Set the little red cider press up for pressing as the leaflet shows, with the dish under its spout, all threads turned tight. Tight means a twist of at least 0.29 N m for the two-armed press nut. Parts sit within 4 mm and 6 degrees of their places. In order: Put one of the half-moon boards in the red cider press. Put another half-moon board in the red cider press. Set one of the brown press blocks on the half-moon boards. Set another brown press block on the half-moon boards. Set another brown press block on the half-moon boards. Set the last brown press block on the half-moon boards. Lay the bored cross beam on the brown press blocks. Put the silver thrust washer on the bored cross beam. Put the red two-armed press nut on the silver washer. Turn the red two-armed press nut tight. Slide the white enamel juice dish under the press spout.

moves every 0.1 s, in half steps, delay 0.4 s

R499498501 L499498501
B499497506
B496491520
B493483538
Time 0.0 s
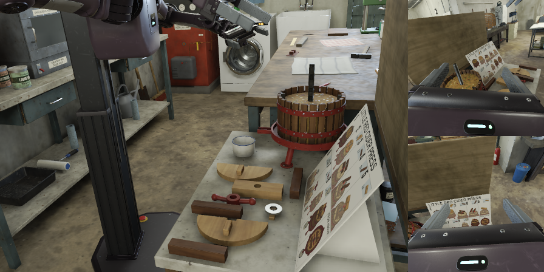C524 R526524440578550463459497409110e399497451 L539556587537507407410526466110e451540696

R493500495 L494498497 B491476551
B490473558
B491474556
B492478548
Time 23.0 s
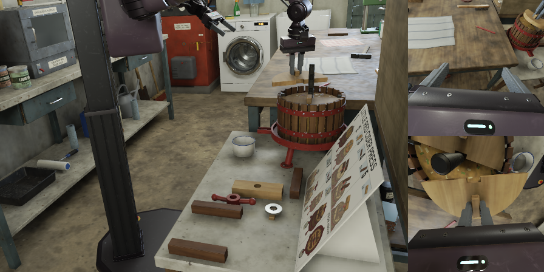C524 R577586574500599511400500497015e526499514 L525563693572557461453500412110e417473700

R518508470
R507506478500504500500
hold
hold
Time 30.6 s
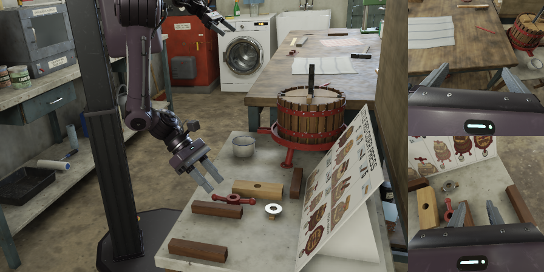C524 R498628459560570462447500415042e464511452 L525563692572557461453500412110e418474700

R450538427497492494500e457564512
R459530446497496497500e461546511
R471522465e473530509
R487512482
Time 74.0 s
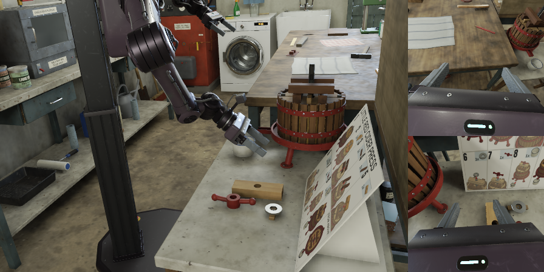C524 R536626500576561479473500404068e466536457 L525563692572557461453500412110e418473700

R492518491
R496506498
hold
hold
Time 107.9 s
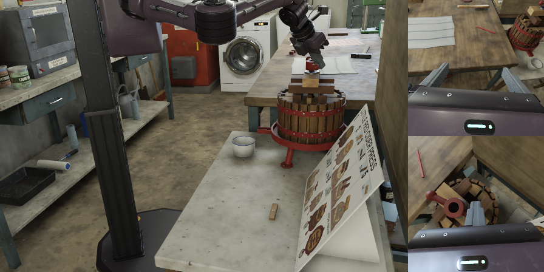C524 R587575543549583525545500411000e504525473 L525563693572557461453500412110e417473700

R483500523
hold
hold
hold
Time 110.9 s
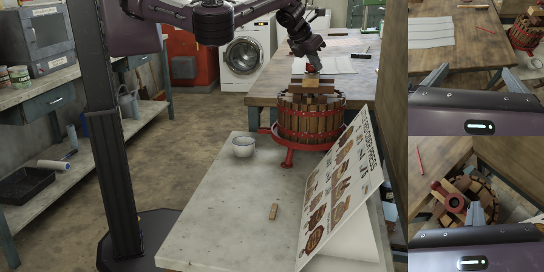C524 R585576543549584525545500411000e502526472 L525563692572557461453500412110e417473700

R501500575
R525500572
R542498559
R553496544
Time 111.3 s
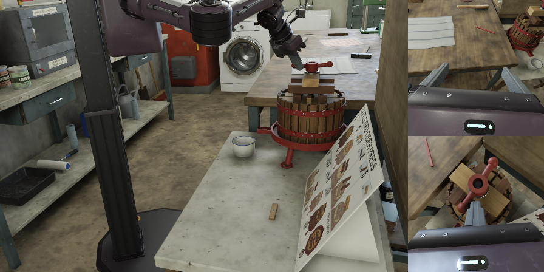C524 R573576552549584524545500411000e501525471 L525563692572557461453500412110e418473700

R554496521
R548496502
R539498492
R532498487
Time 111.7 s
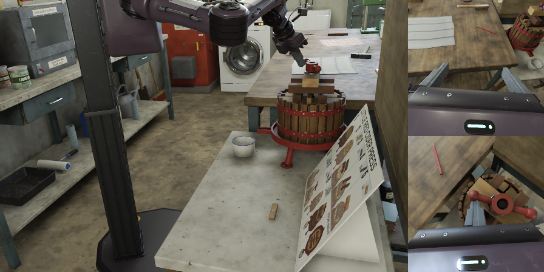C524 R580577566549584524545500411000e511528483 L525564692572558461453500412110e418473700

R525498486
R522498483
R522498480
R522498480
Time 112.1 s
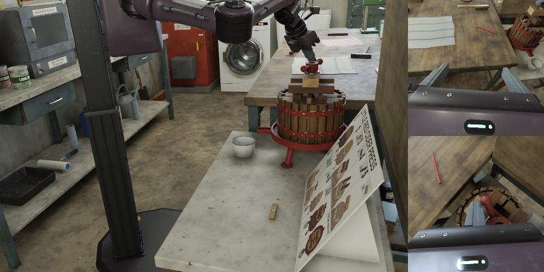C524 R590577567548584525545500411000e515528489 L525563693572557461453500412110e417473700

R519498483
hold
hold
hold
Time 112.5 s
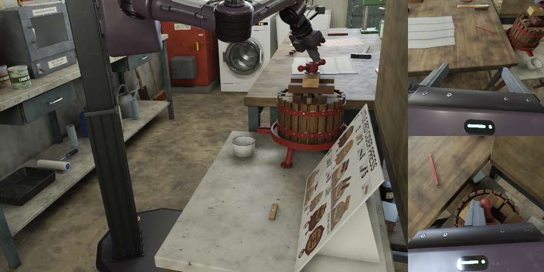C524 R593577565548584525546500411000e516528489 L524563693572557461453500412110e417473700

R502498496
R490494507
R483478508
R478460506
R480452502
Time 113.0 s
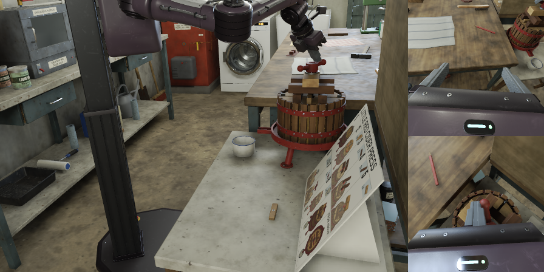C524 R593577565547584526547501412000e516528489 L524563693572557461453500412110e418473700

R479454500e507470502
R460476501e499464487
R436500498500500500540e487474471
R415516496501498499540e476492462
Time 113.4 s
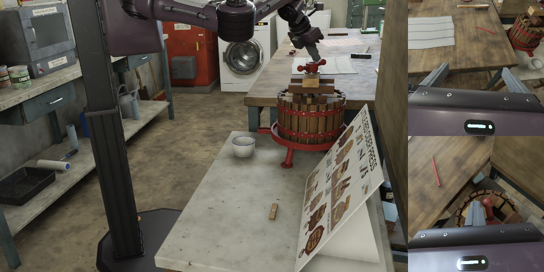C524 R591573566549584525545500411000e516526489 L526564692572558461453500412110e418473700

R404526493503494497540
R403536488503488494540
R407544484505484493540
R413550479505482493540
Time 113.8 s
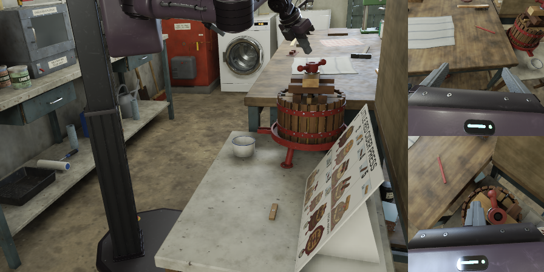C524 R583567567549584525545500411000e515520485 L525564693572557461453500412110e417473700

R418556475506482492540
R425564474507482493540
R430572477507482493540
R439578480508482490535
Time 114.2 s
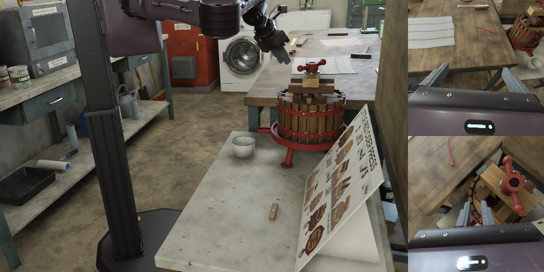C524 R562575565550581530552500415027e505523473 L525563693572557461453500412110e417473700

R444582483509482492500
R448584482509482492500
R451586482509482492500
R455588484509482492500
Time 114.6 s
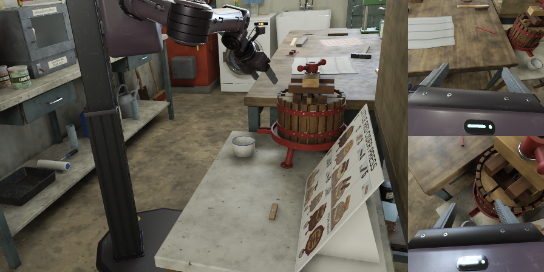C524 R545589560550577541563500423085e487523461 L525563692572557461453500412110e418473700

R457588485509482492500
R457590485509482492500
R457590488509484492500
R462590488506488495500e515548519
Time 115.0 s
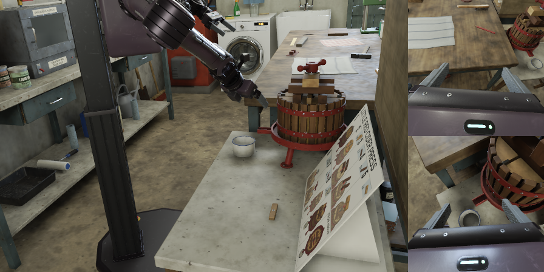C524 R533608557548571551573500432106e478523456 L525563692572557461453500412110e418473700

R471584489504492496500e516548523
R485564492503496497500
R489544494
R497522497
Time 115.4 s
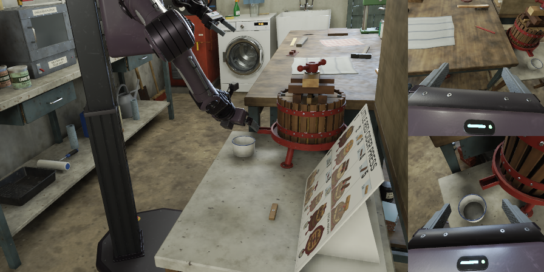C524 R524628554544565562582500442106e478531458 L525563692572557461453500412110e418473700

R499506499
hold
hold
R508504515
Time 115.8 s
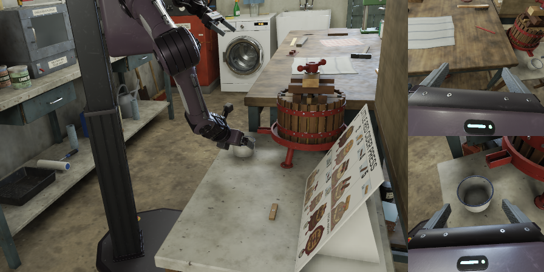C524 R520642552543563565584500445106e480539462 L525563692572557461453500412110e418473700

R520510531
R528518542
R528524545
R522522539
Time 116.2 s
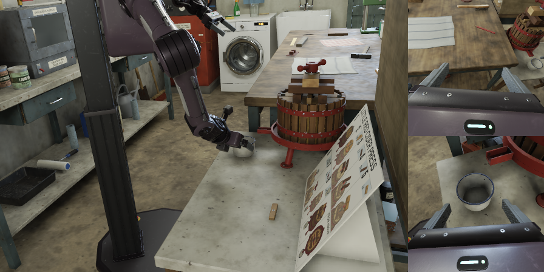C524 R520644552543563565584500445106e480540463 L525563692572557461453500412110e418473700

R516516526500500500466
R507510510
hold
hold
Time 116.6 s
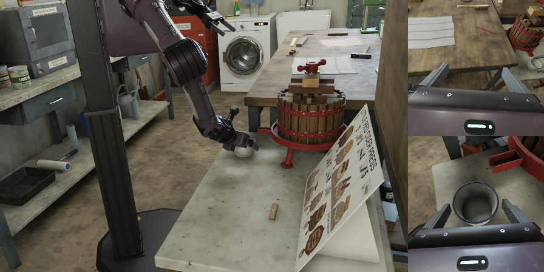C524 R526649562543563565584500445106e484547468 L525563693572557461453500412110e418473700

hold
hold
hold
hold
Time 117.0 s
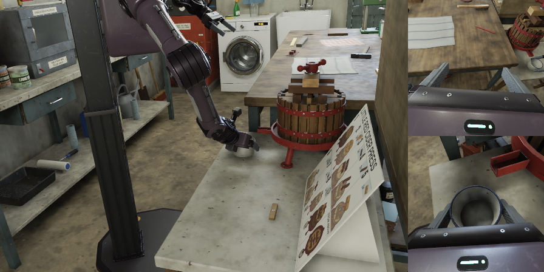C524 R528651564543563565584500445086e485550471 L525563692572557461453500412110e418473700

hold
R499500499
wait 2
R507494502
R514488506
R525488513
R530494516
R535496517
R532498517
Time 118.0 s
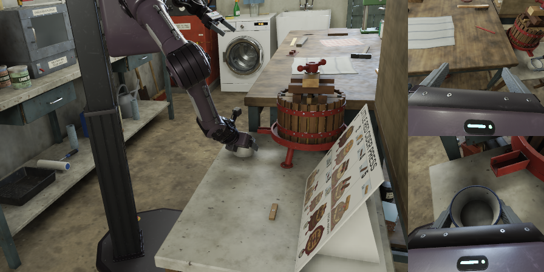C524 R528650564543563565584500445084e486550471 L525563692572557461453500412110e418473700

R529498514
R525502513
R517506509
R510508505500500500515
